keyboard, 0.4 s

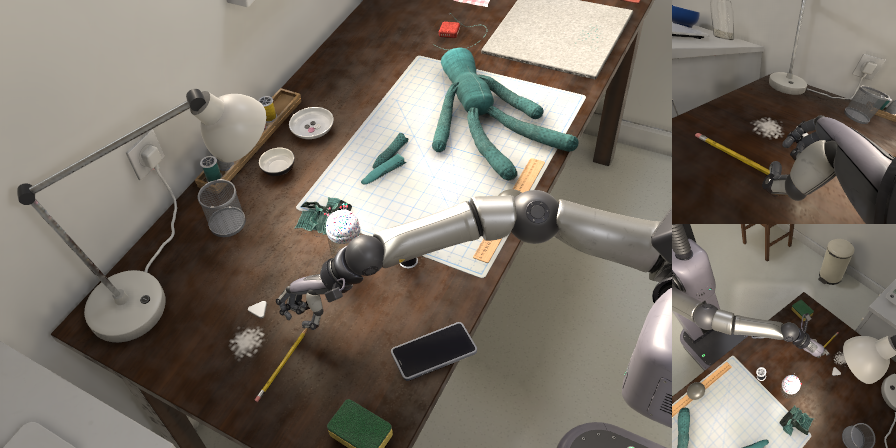R -220 1103 736, -32 82 -48, -85 -2 53, 14, tips 14 21 91, 15 58 91, 5 37 62, -8 34 56. Camera 1155, -10 75 66, 99 13 0

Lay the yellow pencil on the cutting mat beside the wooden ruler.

> a5 f9 s10
